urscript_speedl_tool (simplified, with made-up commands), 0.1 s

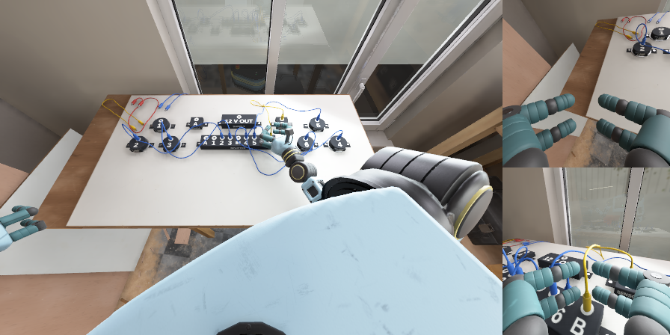R 70 481 437, -42 5 90, 90 0 43, 13, tips 19 -15 109, 19 14 109, -19 15 109, -19 -15 109. L -546 393 89, -40 62 67, 92 23 32, 26, tips 19 21 109, 19 -21 109, -19 -21 109, -19 21 109. Base. Head -30 61. Camera 575, 0 88 48, 100 0 0

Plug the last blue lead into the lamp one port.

right: speedl(in_tool([0.001, 0.002, -0.005, 0.00, 0.00, 0.00]), a=5)
right: rq_move(219)
right: set_thumb([0.000, -0.019, 0.002])
right: set_index([0.000, 0.018, 0.001])
right: set_middle([0.000, 0.009, -0.002])
right: set_ring([0.000, 0.000, 0.000])
left: speedl(in_tool([0.000, 0.000, 0.000, 0.00, 0.00, 0.00]), a=5)
left: rq_move(197)
left: set_thumb([0.000, 0.000, 0.000])
left: set_index([0.000, 0.000, 0.000])
left: set_middle([0.000, 0.000, 0.000])
left: set_ring([0.000, 0.000, 0.000])
set_base([0.000, 0.000, 0.00])
set_head([0.00, 0.00])
